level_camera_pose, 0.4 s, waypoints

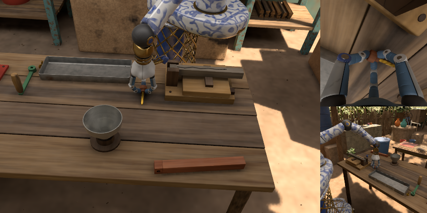R -29 762 851, 0 100 10, -3 10 -99, 18, tips 0 -18 145, 14 9 145, -14 9 144. Base. Camera 1543, 3 71 70, 100 -5 0
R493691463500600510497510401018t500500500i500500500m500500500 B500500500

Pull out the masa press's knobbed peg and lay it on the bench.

R493690463500600510497510401023t500497500i503502500m497502500
